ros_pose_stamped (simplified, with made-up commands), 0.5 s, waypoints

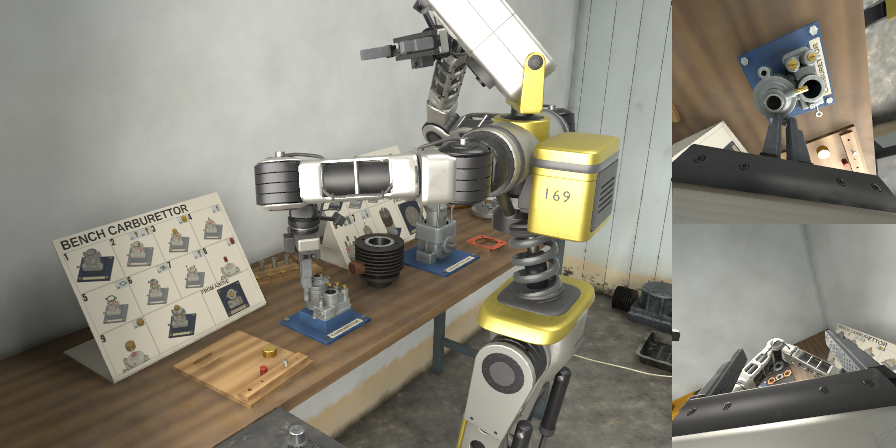R 294 82 1421, 27 96 -7, 95 -27 -15, 110. L 431 187 929, 0 -1 -100, -78 63 -1, 8. Base. Camera -371 1106 1482, 58 -75 -33, -79 -61 -2
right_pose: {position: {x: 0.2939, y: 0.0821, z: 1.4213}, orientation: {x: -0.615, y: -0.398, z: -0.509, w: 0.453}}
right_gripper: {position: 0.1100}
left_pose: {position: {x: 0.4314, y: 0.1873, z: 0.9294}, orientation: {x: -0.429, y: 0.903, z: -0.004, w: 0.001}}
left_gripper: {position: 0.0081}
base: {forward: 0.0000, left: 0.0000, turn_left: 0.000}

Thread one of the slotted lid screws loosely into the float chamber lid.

right_pose: {position: {x: 0.2938, y: 0.0823, z: 1.4213}, orientation: {x: -0.615, y: -0.398, z: -0.509, w: 0.453}}
left_pose: {position: {x: 0.4313, y: 0.1873, z: 0.9294}, orientation: {x: -0.430, y: 0.903, z: -0.004, w: 0.000}}
left_gripper: {position: 0.0231}
base: {forward: 0.0001, left: -0.0001, turn_left: 0.000}
